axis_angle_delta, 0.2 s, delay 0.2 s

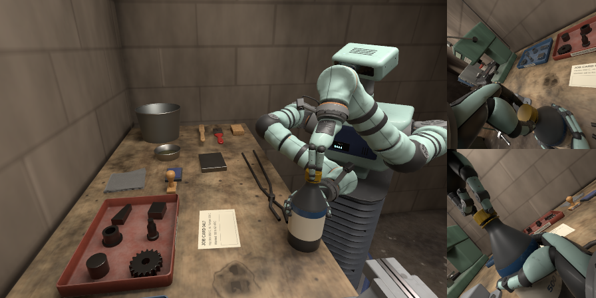R 663 26 95, 90 42 -8, 42 -91 1, 71, tips 20 1 105, 22 86 103, 7 83 106. L 655 19 200, 0 1 -100, -98 -19 0, 16, tips 13 -20 104, 13 -61 105, 5 -36 60. Camera 1140 152 455, -72 -57 -40, -62 78 -1

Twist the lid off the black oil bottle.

right position: 0.1 -0.1 -1.3; rotation: 0.90 0.42 -0.03 1.2; gripper: 5.6; thumb: -0.4 4.5 -0.6; index: -0.5 -2.7 0.2; middle: -0.3 -1.9 -0.2
left position: 0.2 0.0 -0.2; rotation: 0.03 1.00 0.09 0.1; gripper: 0.1; thumb: 0.1 -1.3 -0.3; index: 0.1 1.2 -0.2; middle: 0.0 0.0 -0.5
